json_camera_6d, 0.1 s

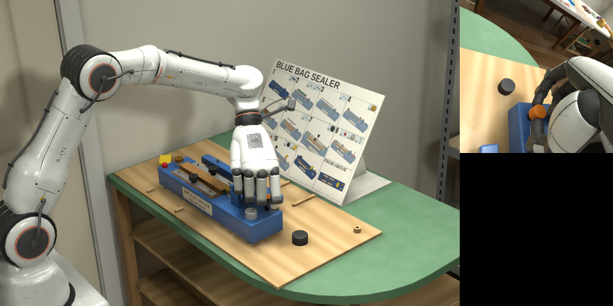R 86 125 1727, 5 90 42, 13 41 -90, 6, tips 19 47 154, 31 85 156, 9 63 102, -14 58 91, -31 57 82. Base. Camera 960, -5 -90 -44
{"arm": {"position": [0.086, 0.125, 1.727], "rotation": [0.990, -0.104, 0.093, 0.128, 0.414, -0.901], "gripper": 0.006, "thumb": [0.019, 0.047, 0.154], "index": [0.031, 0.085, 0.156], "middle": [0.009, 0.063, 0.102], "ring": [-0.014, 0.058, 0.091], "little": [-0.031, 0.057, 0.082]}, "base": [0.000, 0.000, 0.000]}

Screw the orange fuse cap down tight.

{"arm": {"position": [0.086, 0.125, 1.727], "rotation": [0.990, -0.105, 0.093, 0.128, 0.415, -0.901], "gripper": 0.000, "thumb": [0.026, 0.050, 0.153], "index": [0.027, 0.083, 0.155], "middle": [0.009, 0.063, 0.102], "ring": [-0.014, 0.058, 0.091], "little": [-0.030, 0.057, 0.082]}, "base": [0.000, 0.000, 0.000]}
